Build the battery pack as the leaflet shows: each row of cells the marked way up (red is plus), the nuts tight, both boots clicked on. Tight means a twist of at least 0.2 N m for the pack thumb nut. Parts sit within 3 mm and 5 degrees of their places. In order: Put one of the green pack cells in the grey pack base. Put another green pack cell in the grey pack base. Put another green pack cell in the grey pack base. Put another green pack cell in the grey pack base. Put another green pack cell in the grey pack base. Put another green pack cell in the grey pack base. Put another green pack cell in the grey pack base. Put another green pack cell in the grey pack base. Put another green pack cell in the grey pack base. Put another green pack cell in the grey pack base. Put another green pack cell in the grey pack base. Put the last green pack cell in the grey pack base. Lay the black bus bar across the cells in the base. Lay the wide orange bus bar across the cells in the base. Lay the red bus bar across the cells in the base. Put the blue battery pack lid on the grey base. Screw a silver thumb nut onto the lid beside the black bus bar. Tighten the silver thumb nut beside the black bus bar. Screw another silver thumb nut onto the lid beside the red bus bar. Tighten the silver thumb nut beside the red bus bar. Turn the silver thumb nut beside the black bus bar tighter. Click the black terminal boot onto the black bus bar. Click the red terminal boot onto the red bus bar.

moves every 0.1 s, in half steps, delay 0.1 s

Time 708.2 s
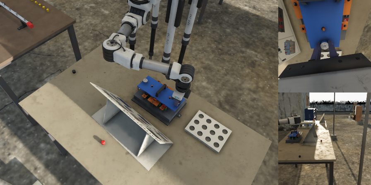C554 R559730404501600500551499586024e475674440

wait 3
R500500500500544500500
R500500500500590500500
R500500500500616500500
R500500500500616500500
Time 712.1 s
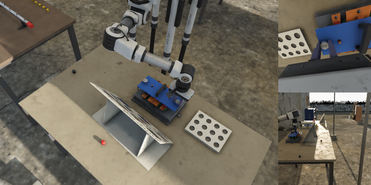C554 R560731404501600499425501566024e477658442

R499500502500520500500
R500500500500500500500
hold
hold
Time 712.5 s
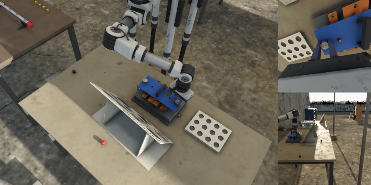C554 R560731404501600499429501570024e477657442

hold
hold
R500500500500524500500
R500500500500548500500
R500500500500542500500
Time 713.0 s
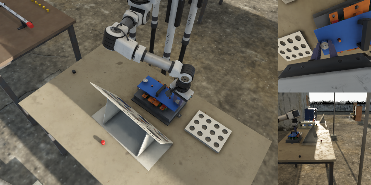C554 R560731404501600499436501577024e478657442

R500500500500520500500
hold
hold
R500500500500538500500
